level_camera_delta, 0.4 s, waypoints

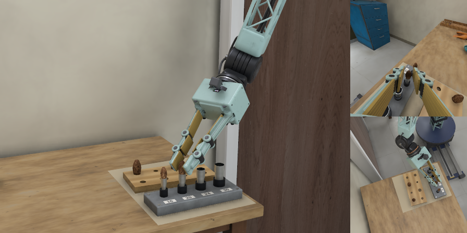R 25 427 1119, -48 61 -63, -79 0 61, 29. Camera 1311, 0 27 96, 100 -1 0

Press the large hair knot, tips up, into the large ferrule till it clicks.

R499489501500500501500
